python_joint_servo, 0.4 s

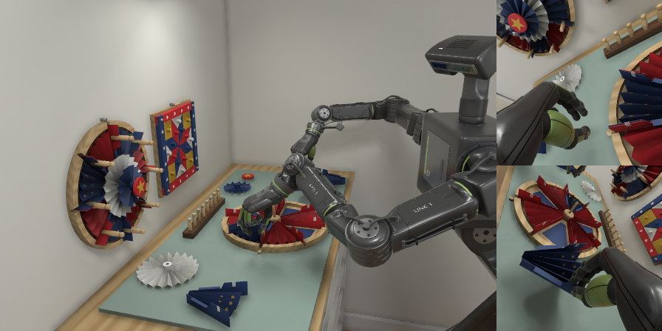R joints 99 89 -99 103 111 -59 -38, 420 -404 965, 0 -1 -100, 70 71 0, 0, tips 15 42 124, 24 53 125, 6 54 125, -10 42 56, -22 42 51. L joints 67 16 -64 90 28 -90 62, 588 36 947, 9 2 -100, -99 -7 -9, 15, tips 15 -32 125, 24 -62 125, 6 -62 125, -10 -40 66, -22 -39 60. Torso joints 404. Base. Camera 525 1134 1511, 7 -95 -32, -100 -6 -3
right.servo_j([1.731, 1.550, -1.733, 1.793, 1.941, -1.028, -0.657])
right.gripper.move(0.000)
right.move_thumb(0.015, 0.042, 0.124)
right.move_index(0.024, 0.053, 0.125)
right.move_middle(0.006, 0.054, 0.125)
right.move_ring(-0.010, 0.042, 0.056)
right.move_little(-0.022, 0.042, 0.051)
left.servo_j([1.176, 0.284, -1.120, 1.567, 0.494, -1.570, 1.088])
left.gripper.move(0.015)
left.move_thumb(0.015, -0.032, 0.125)
left.move_index(0.024, -0.062, 0.125)
left.move_middle(0.006, -0.062, 0.125)
left.move_ring(-0.010, -0.040, 0.066)
left.move_little(-0.022, -0.039, 0.060)
torso.move(0.404)
base.move(0.000, 0.000, 0.000)

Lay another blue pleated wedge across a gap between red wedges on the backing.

right.servo_j([1.733, 1.221, -1.746, 1.656, 1.805, -0.917, -0.306])
right.move_thumb(0.017, 0.055, 0.119)
right.move_index(0.023, 0.047, 0.123)
right.move_middle(0.005, 0.047, 0.122)
right.move_ring(-0.011, 0.043, 0.055)
right.move_little(-0.021, 0.042, 0.051)
left.servo_j([1.167, 0.425, -1.053, 1.479, 0.485, -1.606, 1.165])
left.move_middle(0.007, -0.062, 0.125)
left.move_little(-0.021, -0.039, 0.059)
